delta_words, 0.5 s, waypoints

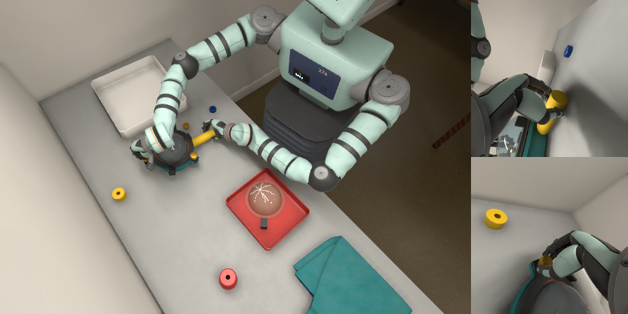R -305 892 484, 0 100 0, -91 0 41, 18, tips 14 23 104, 19 53 105, 3 54 106. L -93 955 624, -54 84 -1, 56 35 -75, 25, tips 15 -20 104, 19 -58 105, 5 -58 105. Base. Camera 979, 1 88 48, 100 -1 0

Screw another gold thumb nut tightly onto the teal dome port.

R right 3 down 1 away 1 ccw 46 open 7t500497500i500505500m500504500 L down 1 near 2 ccw 1 close 15t510449462i498539476m499524489 B501500500
